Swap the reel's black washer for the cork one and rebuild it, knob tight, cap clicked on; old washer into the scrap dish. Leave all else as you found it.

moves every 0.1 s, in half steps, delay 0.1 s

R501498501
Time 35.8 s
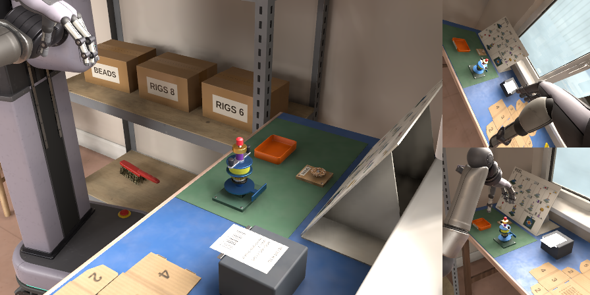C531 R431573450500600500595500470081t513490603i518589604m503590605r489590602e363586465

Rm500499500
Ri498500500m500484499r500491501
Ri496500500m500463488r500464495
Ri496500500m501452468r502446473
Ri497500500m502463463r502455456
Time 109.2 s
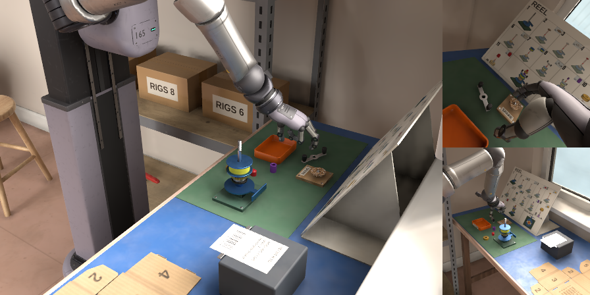C531 R539644496514597521589497455062t513502605i520577606m505577605r492534555e473543474

R393432423477482509500e413410473
R392442421477482509500t500498500
R392464421478482508500
R399492424478484508500
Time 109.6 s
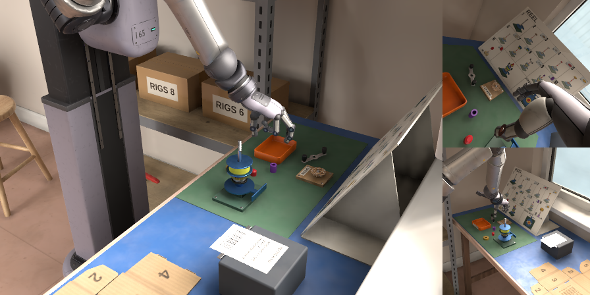C531 R522633483508599509594495465062t513502605i520577605m505577605r492534556e460528468

R420532441481486508500
R445564460483486507500
R472576481487490506500
R487570492t500503500i500496500m500496500
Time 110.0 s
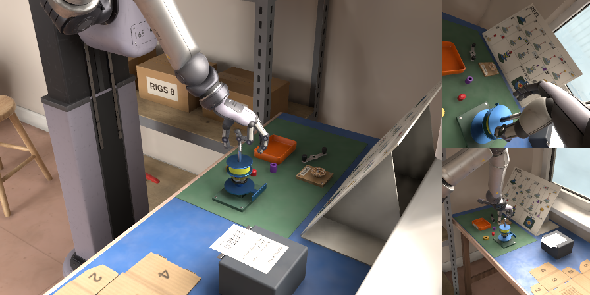C531 R507635472504600499596496474062t513502605i520577605m505577605r492534556e451527462

R497546499t500504500i500495500m500495500
Rt500504500m500495500
Rt500504500i500495500m500495500
Rt500504500i500495500m500495500
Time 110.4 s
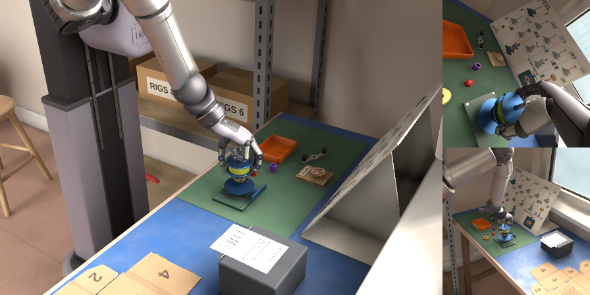C531 R506644471503600496597497476055t513505605i520572605m505572605r492534556e455534459

R499500503t500504500i500495500m500495500
Rt500504500i500495500m500495500
Rt500504500i500495500m500495500
Rt500499500i500501500m500495500
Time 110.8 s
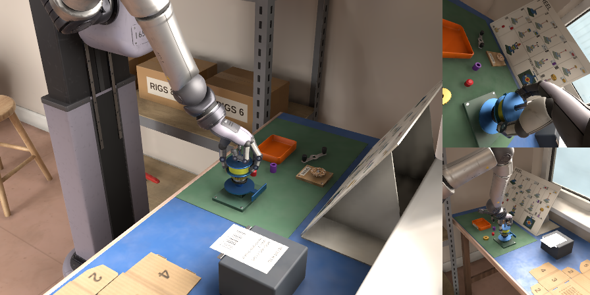C531 R506645471503600496597496476046t513509605i520567605m505567605r492534556e455535459

Rt500502500i500499500m500499500
R498488501t500507499i499497499m500498499r500500498
R498472501t500512499i499493499m500496499
R498446501r500500497
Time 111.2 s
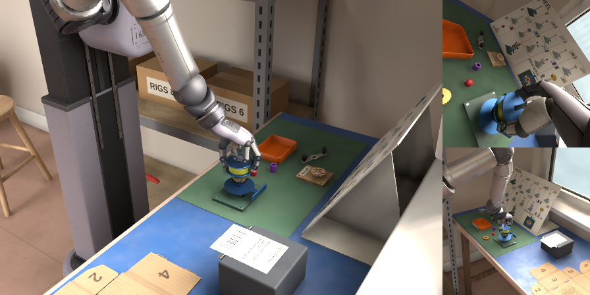C531 R506645471503600496597497476044t513509605i520567605m505566605r492534555e455534459

R499418503t500511499i500492500m500493499
R499398503500502500500r500500498
R501388502500504500500m500493498r500500498e449406560
R512404506500508500500i499493499r500500498e468420566
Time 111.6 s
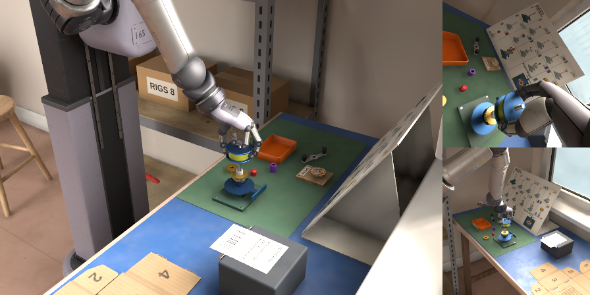C531 R506634471503600496597496476041t513511604i520566605m505565605r492534552e451524464

R528430512500514500500e497444570
R552480520500520500500t501511499r500500498
R573532525500524500500
R581578529500528500500
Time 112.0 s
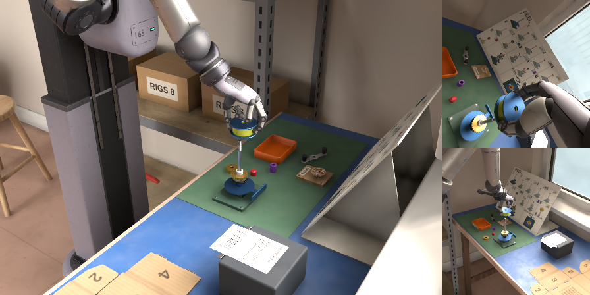C531 R510621472503600496595496470041t513511604i520565605m505564605r492534550e449514474

R582606531500532500500r500501498
R577620530500534500500
R571626529499534498500
R560626527499532498500e584626522
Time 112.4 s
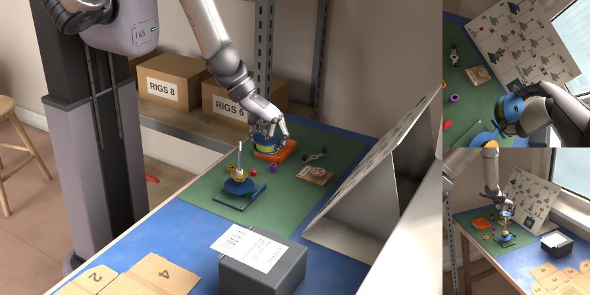C531 R523636476501600496589497454041t513511604i520565605m505564605r492535548e468526482

R546620521499528498500r499501499e560628499
R529600514500522500500e536614478
R515576507500514500500t501510499i499495499m500495498r500501499e519588475
R504546502t501505500i500498500m500498500
